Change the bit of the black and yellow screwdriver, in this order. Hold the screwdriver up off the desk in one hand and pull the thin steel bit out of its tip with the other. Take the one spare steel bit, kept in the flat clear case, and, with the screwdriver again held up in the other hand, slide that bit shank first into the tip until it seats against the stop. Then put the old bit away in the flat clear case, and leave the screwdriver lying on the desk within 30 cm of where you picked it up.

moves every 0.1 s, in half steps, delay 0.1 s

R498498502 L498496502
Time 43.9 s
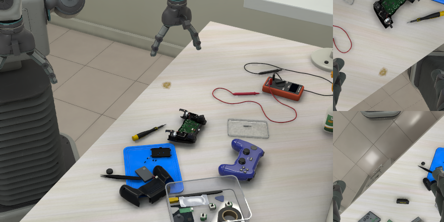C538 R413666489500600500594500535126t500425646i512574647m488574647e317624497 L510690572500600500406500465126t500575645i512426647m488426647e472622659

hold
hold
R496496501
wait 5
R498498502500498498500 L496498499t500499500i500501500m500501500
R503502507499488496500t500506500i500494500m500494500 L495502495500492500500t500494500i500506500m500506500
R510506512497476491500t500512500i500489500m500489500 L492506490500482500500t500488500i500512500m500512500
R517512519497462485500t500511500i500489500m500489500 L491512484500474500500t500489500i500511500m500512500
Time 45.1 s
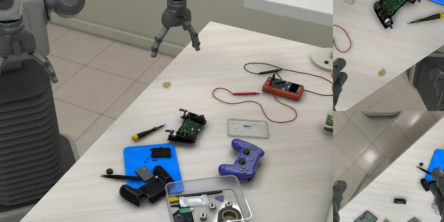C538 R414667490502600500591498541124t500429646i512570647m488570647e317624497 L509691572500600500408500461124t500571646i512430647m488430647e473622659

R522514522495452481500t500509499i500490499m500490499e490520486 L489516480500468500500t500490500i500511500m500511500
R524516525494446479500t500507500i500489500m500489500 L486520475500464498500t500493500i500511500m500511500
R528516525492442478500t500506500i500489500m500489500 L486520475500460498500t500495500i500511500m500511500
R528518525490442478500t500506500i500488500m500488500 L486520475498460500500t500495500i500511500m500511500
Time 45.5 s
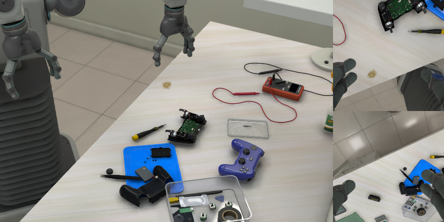C538 R420671494516599499570489571097t500441646i512555647m488555647e315628494 L507695567500600501420500440096t500558646i512445647m488445647e474620655

R528518527486444477500t500506500i500489500m500489500e493528484 L488520476498460500500t500494499i500511497m500511496
R526518527483446479500t500507500i500489500m500489500e494524487 L488518476500462500500t500492500i500511493m500511493
R526518525482444478500t500508500i500488500m500488500e495528485 L486518475500460500500t500492500i500512487m500512487
R528518525480444478500t500509500i500488500m500488500 L486520475498460500500t500491497i500510486m500508489e511486461
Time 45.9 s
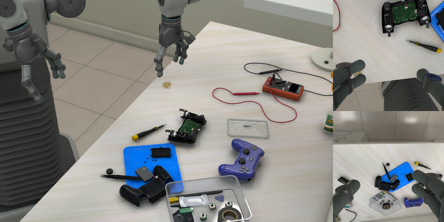C538 R426675500532595499533490594076t500449646i512542647m488542647e313634491 L505700561500600500442500419074t500551646i512460642m488460642e476617649

R526518525478448478500t500509500i500495500m500495500 L488522476500462500500t500491494i500504493
R528514527476448477500t500509500i500495500m500495500 L488516476498462498500t500491491i500502496m500502496
R526520527473450479500t500509500 L486522475498460500500t500492490
R528518525471450479500t500502499i500497499m500497499 L486520473500460500500t500496494
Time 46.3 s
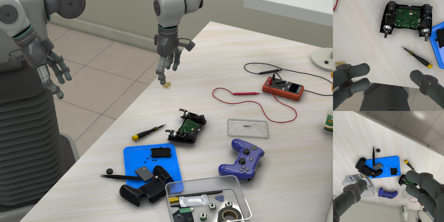C538 R432679504545589499498503600059t500458646i512534647m488534647e312640488 L503705556500600500464500407056t500540640i512467632m488467632e477614642

R528518525469452478500t500513498i500489498m500489498 L488520476500462500500t500498495
R528520525467452478500t500504500i500499500m500499500 L488518476498462500500t500498496e518508467
R526518525465454480500t500508499i500496500m500496500 L486518477498462500500t500497499i500501499m500501499e521514471
R528518527463456479500t500499501i500505501m500505501 L488520476500460500500t500496502i500504499m500504499e517506462
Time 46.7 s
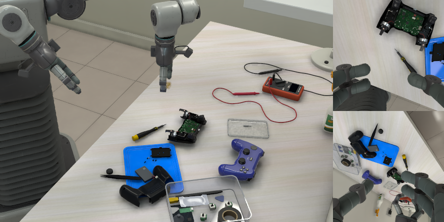C538 R440684510561579498461532587042t500468645i512528646m488528646e312646486 L501710549500600500496500400050t500534631i512468631m488468631e479613635

R528518525463458479500 L488518476500460498500t500499498i500500501m500500499
R526520525461458479500 L488520476500460498500i500499500m500499500e510498457
R526520525459460478500t500499500 L486518475498462500500i500498500e520514467
R528518527455462478500 L486520475498462500500i500499500e518514467
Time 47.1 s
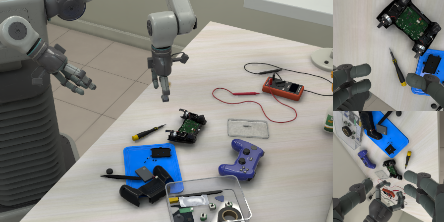C538 R447688515573569498445560558046t500468646i512531647m488531647e313651485 L499715544500600501526500403047t500533630i512469631m488469630e481613627

R528518527455464478500 L488520476500462500500e508502457
R526520525457468480500 L488518476500462500500e504498454
R525516521459472480500 L488514478498466500500e509504463
R519512518464476483500 L491512484498472500500e513512474
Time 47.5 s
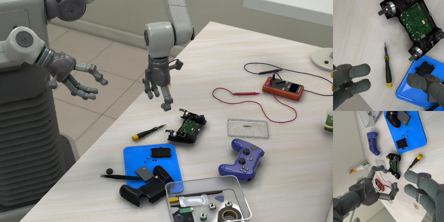C538 R454692521583556498445581520047t500467646i512532647m488532647e316656485 L496720538500600500552500414048t500533629i512468631m488468630e483614620

R514508515475484490500 L494508489500480500500e514514480
R506504509487492494500 L495504495500490500500
L496498499
hold
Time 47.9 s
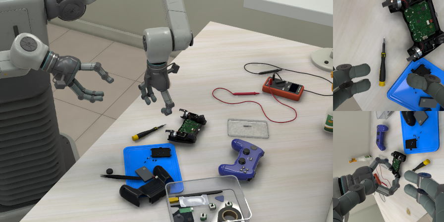C538 R457694523587550498450587501047t500467646i512532647m488532647e319660485 L496722536500600500562500421048t500533629i512468631m488468630e485615617

hold
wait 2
R496496501 L497494504
R496494501
hold
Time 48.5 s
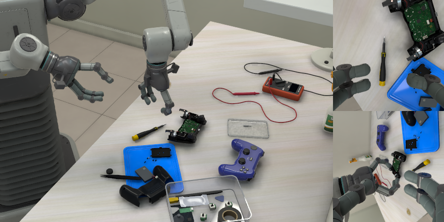C538 R457694523587550498450587501047t500467646i512532647m488532647e318660485 L495722536500600500562500421048t500533629i512468631m488468630e485615617

hold
L498496502
hold
R496496501 L496500501t500496500i500505500m500505500
L490510500t500490500i500511500m500510500
L484524499t500492500i500511500m500511500
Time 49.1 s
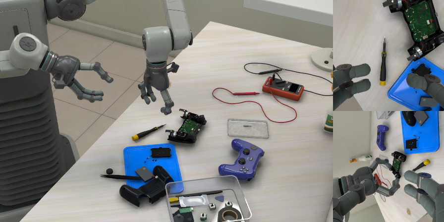C538 R456694523587550498450587501047t500467646i512532647m488532647e318660485 L495722536500600500562500421046t500532629i512469631m488469630e485615617

L480534498i500505500m500505500
L478544498t500498500i500504500m500504500
L482548501i500502500
L486548501t500498500
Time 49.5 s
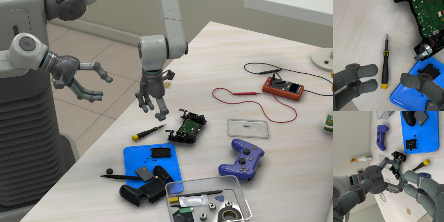C538 R456694523587550498450587501047t500467646i512532647m488532647e318660485 L492730535500600500562500421029t500524629i512478631m488478630e486616613

L492548501t500501500
L496544499t500497499i500503499m500503499
L498538502t500499500i500501500m500501500
L498528502t500496499i500502499m500502499
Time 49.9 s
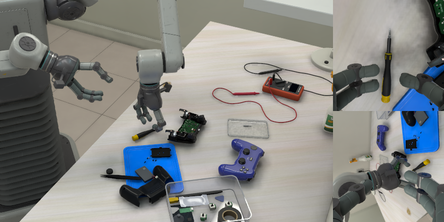C538 R456694523587550498450587501047t500467646i512532647m488532647e318660485 L490741535500600500562500421026t500523629i512481630m488481630e488620607

L498518502t500499501i500499501m500499501
L498508502
hold
Li500499500m500499500
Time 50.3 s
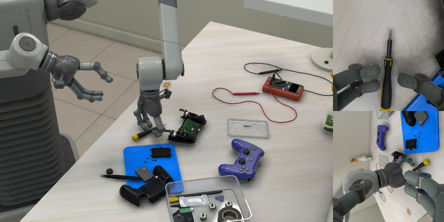C538 R456694523587550498450587501047t500467646i512532647m488532647e318660485 L490746535500600500562500421023t500521630i512481631m488481631e490622604

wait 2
L498498502
L498502502
L498504502
L498504502500502500500
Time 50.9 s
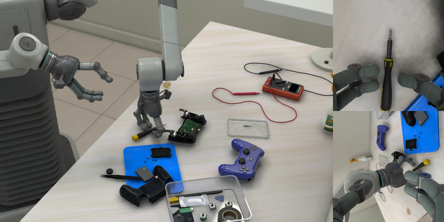C538 R456694523587550498450587501047t500467646i512532647m488532647e318660485 L490747535500600500562500421024t500521630i512480631m488480631e490622604

L498504502
L498504502
L498496502
hold
hold
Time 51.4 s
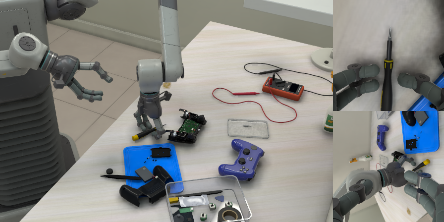C538 R456694523587550498450587501047t500467646i512532647m488532647e318660485 L490748535500600500561500421024t500521630i512480631m488480630e490623603

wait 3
Lt500499500i500501500m500501500
Lt500495500i500505500m500505500
hold
Lt500496500i500505500m500505500
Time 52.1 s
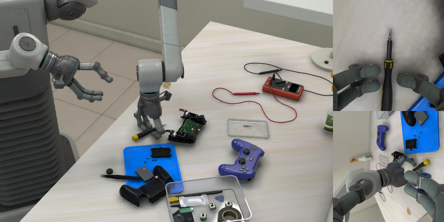C538 R456694523587550498450587501047t500467646i512532647m488532647e318660485 L490748535500600500561500421019t500518630i512483631m488483630e490623603

Lt500497500i500505500m500505500
Lt500497500i500505500m500505500
Lt500497500i500505500m500505500
Lt500496500i500505500m500505500
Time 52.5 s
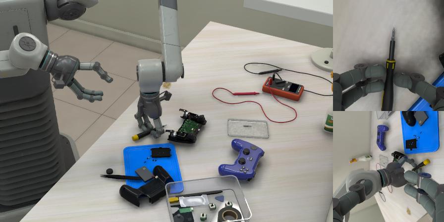C538 R456694523587550498450587501047t500467646i512532647m488532647e318660485 L490748535500600500561500421010t500515630i512488631m488488631e490623603

Lt500501500i500502500m500499500
Lt500498498i500502499m500502499
Lt500495496i500504497m500505497
Lt500491495i500506496m500507496
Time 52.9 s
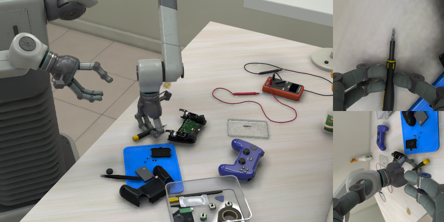C538 R456694523587550498450587501047t500467646i512532647m488532647e318660485 L490748535500600500561500421007t500514630i512490631m488489631e490623603

Lt500492495
Lt500492496i500507497m500507497
Lt500492496
hold
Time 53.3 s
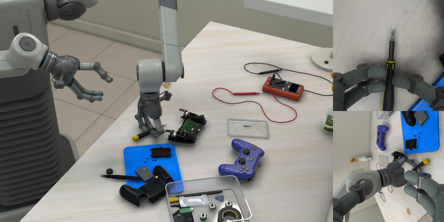C538 R456694523587550498450587501047t500467646i512532647m488532647e318660485 L490748535500600500561500421005t500513629i512491630m488490630e490623603

Lm500507496
Rt500501500i500499500m500499500
Rt500507500i500493500m500493500 L500488502
Rt500502500i500499500m500499500 L498478502
Rt500511497i500491498m500491498 L498458502
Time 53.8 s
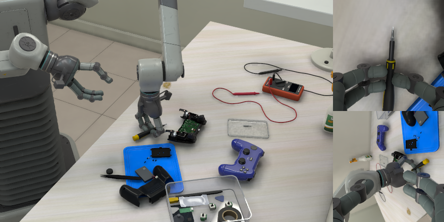C538 R456694523587550498450587501041t500471646i512528647m488528647e318660485 L490747535500600500561500421005t500513629i512491630m488490630e490623604

Rt500503500i500497500m500497500 L498440502
Rt500504500i500495500m500495500 L499428506500494502500
Rt500500501i500499501m500499501 L498426510499486504500
Rt500513496i500490497m500490497 L500438514501476506500
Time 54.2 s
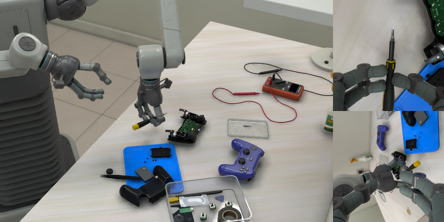C538 R456694523587550498450587501031t500476645i512524646m488524646e318660485 L490735536499600500563500423005t500513629i512491630m488490630e488619610

Rt500502500i500498500m500498500 L502454521503464509500
R509506508t500507498i500494498m500494498 L504466525504454511500
R521514520t500495502i500502501m500502501 L503474527504450511500
R539526533i500502501m500502501 L503478527504448511500
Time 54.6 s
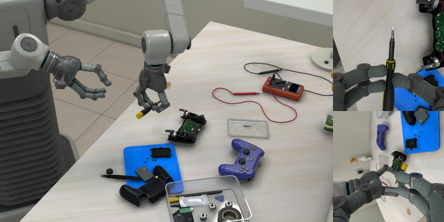C538 R457694523587550498450587501020t500482644i512519645m488519645e319660485 L491726539493600500580505440005t500513629i512491630m488490630e485616618

R553536542 L503478529506446513500
R561544547 L503478529508448514500
R561544545 L503478527508454512500e500506520
R556540536 L500480522507462507500e504510521
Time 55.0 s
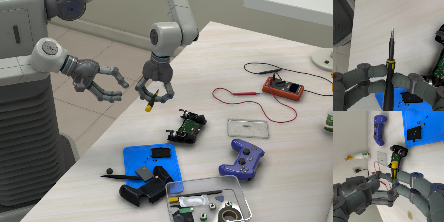C538 R470704533587550498450587501026t500478645i512521646m488521646e332667489 L492722546483599500596517479005t500513629i512491630m488490630e483614624

R552532526 L499486516505472507500
R540522513 L498490510503484505500
R526516505
R514506500
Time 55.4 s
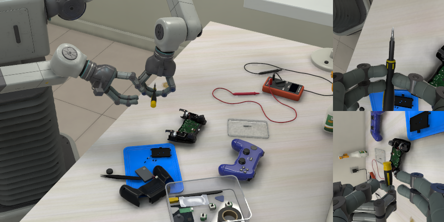C538 R481711537587550498450587501026t500478645i512521646m488521646e344673495 L492720549479598500598521498005t500513629i512491630m488490630e482614628

hold
hold
hold
R506500501498500500500
R516504501496500499500
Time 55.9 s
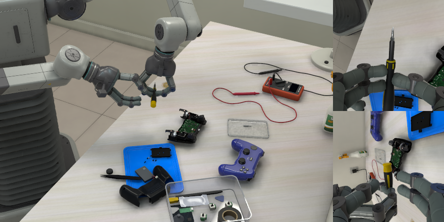C538 R482711537587550498450587501026t500478645i512521646m488521646e345674496 L492720549479598500598521497005t500513629i512491630m488490630e482614628

R524510502494500501500
R526512503494498501500
R524510500
R520508500498500500500
